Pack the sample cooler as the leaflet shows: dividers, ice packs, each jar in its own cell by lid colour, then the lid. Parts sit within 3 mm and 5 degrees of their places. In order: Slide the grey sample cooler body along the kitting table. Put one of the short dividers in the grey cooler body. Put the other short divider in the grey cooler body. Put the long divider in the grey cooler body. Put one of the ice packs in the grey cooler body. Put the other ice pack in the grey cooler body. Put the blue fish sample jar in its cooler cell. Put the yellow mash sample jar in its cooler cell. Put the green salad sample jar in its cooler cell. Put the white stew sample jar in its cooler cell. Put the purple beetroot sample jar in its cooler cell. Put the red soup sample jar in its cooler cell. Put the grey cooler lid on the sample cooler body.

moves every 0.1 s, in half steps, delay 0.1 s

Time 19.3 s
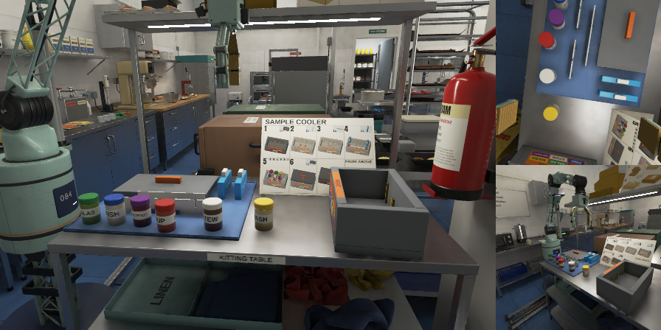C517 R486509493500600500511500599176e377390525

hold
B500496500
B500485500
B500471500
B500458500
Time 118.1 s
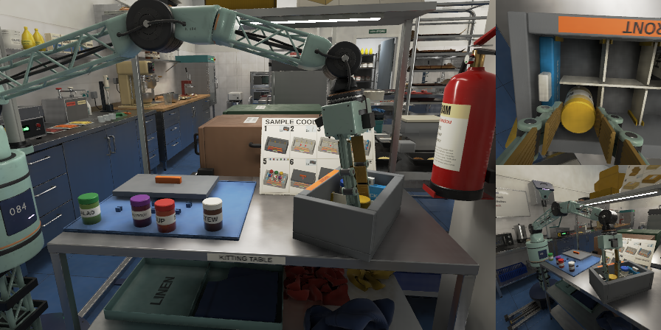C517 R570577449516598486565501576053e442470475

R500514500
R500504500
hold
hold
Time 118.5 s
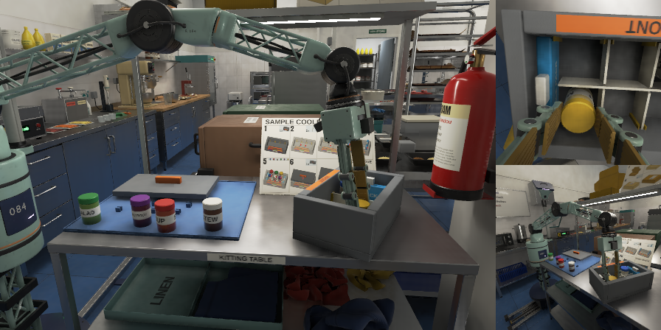C517 R570579449516598486565501576053e442470475

R500502500500500500510
R500502500500500500507
hold
R500500500
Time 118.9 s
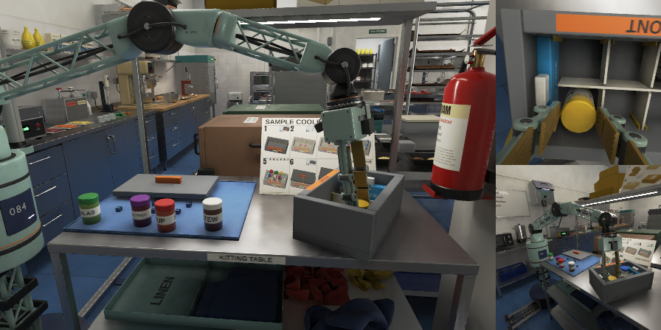C517 R570580449516598486565501576061e443471475

hold
hold
R498468501
R490440503500498500500
R462432506502494501500
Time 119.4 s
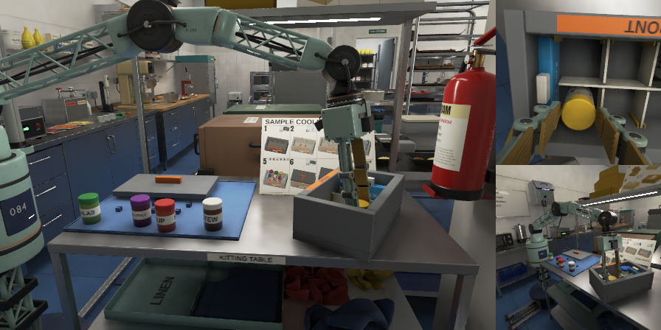C517 R570576449516598486564500576061e442470475

R435454511505490505500
R412470513506486509500
R401478516507484511500
R394488515507482513500
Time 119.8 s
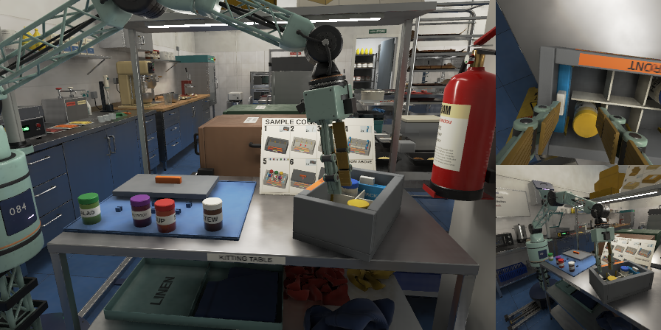C517 R556567451515598490558500582061e434448475

R391494516507482513509
R388498515506482515500
R389500517506482515500
R389502517506482517500
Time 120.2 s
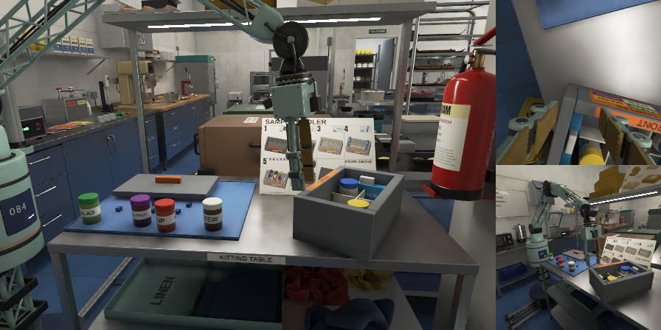C517 R532566455510599494546500589070e422427474

R387500517506482517500
R389502517506482517500
R389504517506480517500
R389502517505480517500
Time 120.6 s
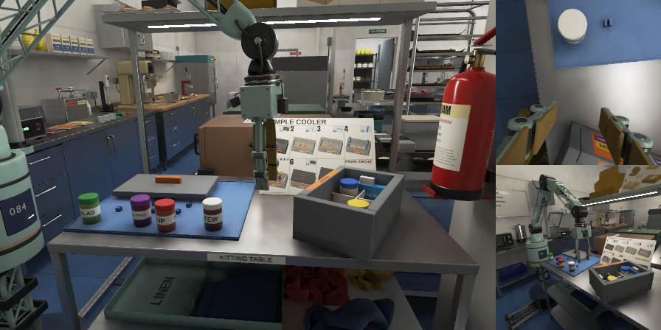C517 R509566459504600499533500594070e412414474

R387502517505482517500
R389502517505482517500
R389504517505482517500
R389502517503482518500
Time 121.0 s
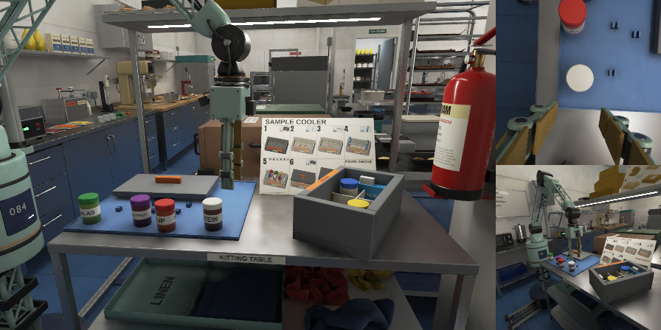C517 R485567462496600501520500598070e403403475

R389502517502482516500
R389502517502480516500
R389502517501480518500
R389502517501482518500
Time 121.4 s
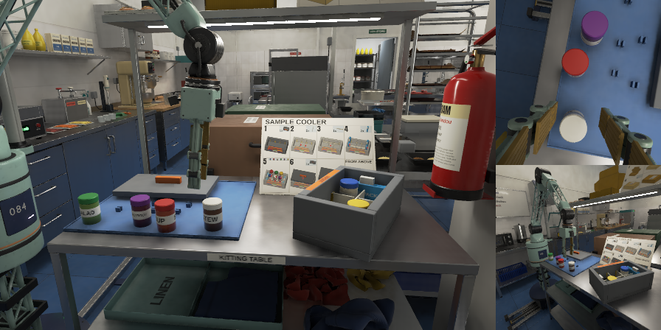C517 R461567466488599500506500600070e395395477

R389504517500482516500
R389502517500482516500
R389502517500480516500
R391502516498480517500
